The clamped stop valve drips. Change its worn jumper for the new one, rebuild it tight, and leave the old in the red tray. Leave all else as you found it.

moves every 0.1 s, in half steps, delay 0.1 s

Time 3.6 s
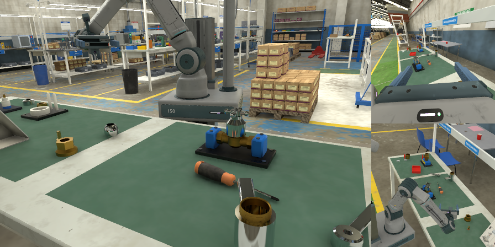C519 R425509496554507416416495445110e456449568

hold
R500502498502500500500
R503506493508502500500
R505514487516508500500
R510524479529512500500e538478471
R511532477537518502500e553470461
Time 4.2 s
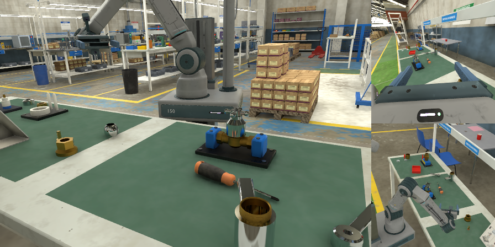C519 R425511494551514415415499448110e460447565

R509536477544526504500e570466457
R505534485548532505500e585466460
R501530494546538506500e599468465
R497520503543544509500e607472473
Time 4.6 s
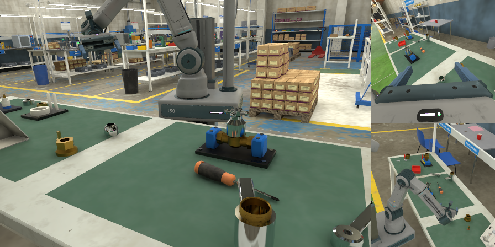C519 R427518491534542416406511467110e477440557

R493510512538548512500
R490498521529550512500
R490490527521548512500e606490504
R488482529513544511500e593496513
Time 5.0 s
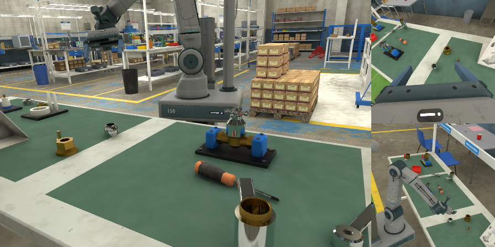C519 R425520493502563422400508503110e499436555

R492480528509538510500e579500521
R494482526504530507500e562504519
R496486517501520504500e542504515
R496492509500512502500e523502509
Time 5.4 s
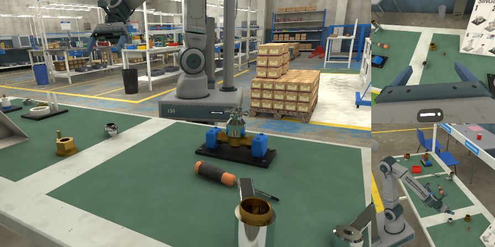C519 R424516499479566428404501528110e512437559

hold
hold
hold
B500500501
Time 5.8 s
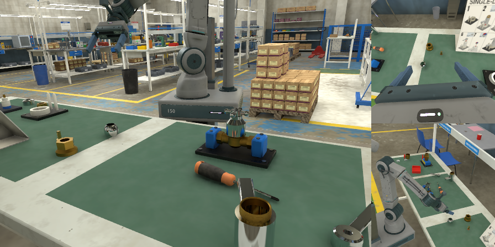C519 R423515500476566429405500532110e513437560

B500500507
B500500518
B500500531
B500500543
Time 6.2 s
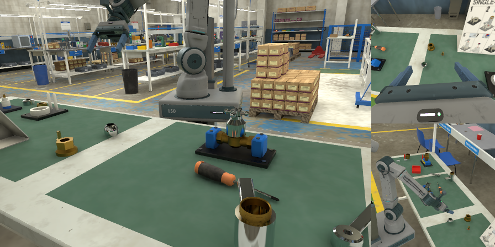C519 R425515497478566428404500529110e514437560

B500500552
R502500500 B500500560
B500500567
B500500574
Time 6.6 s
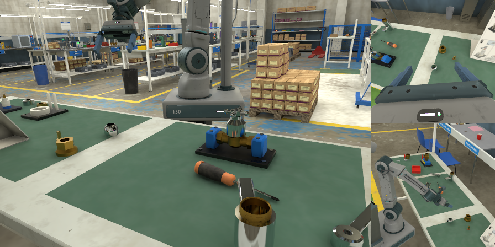C519 R440515484492566425401500511110e516437561

R500500498 B500500580
B500500583
B500500584
B500500584
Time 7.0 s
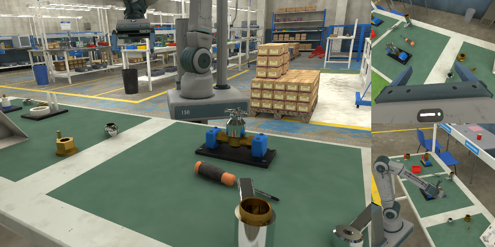C519 R462515471509566425401500488110e518437564

B500500582
B500500579
B500500573
B500500566
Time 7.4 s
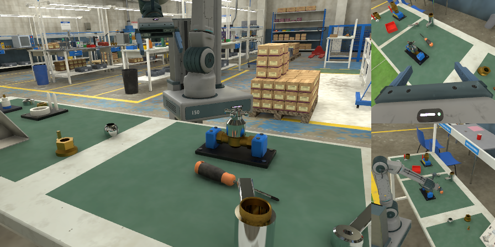C519 R483515464524566429405500469110e519437566

B500500558
B500500549
B500500539
R498500500 B500500527
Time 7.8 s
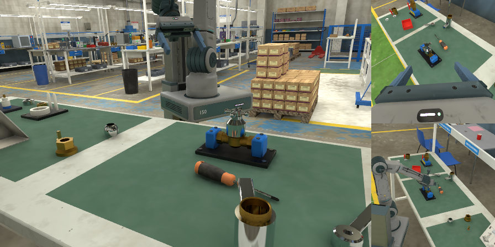C519 R502515461536566434412500453110e520437568

B500500516
R498500500 B503500505
B514500500
B530500498
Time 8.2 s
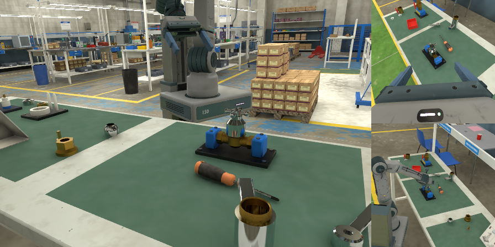C519 R506515460538566435413500450110e521437567

R503502495 B544500499
B550500499
B547500500
B534500500
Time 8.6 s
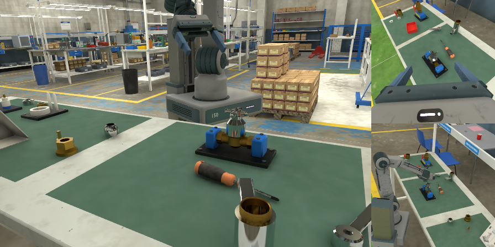C519 R516515444537566435413500450110e531437551

B516500500
hold
hold
hold
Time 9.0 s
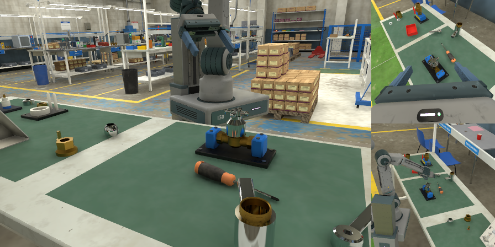C519 R518515441537566435413500450110e534437548

hold
hold
hold
R493518477500496500460
